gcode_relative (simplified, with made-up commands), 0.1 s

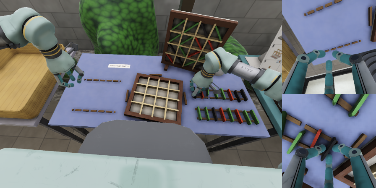R 502 -277 21, 0 0 -100, -1 100 0, 20, tips 0 -18 147, 16 9 146, -16 9 146. L 414 327 176, 0 0 -100, 21 -98 0, 21, tips 0 18 147, 17 -9 147, -16 -9 147. Base. Camera 96 5 599, 54 4 -84, 7 -100 0

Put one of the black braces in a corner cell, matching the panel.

T1 G91 G1 X0.0 Y0.0 Z0.0 A0.0 B0.0 C0.0 S16.0
T1 M100 (thumb) 0.0 4.3 0.7
T1 M100 (index) -3.2 -1.2 0.9
T1 M100 (middle) 3.2 -1.2 0.9
T2 G91 G1 X0.0 Y0.0 Z0.0 A0.0 B0.0 C0.0 S20.5
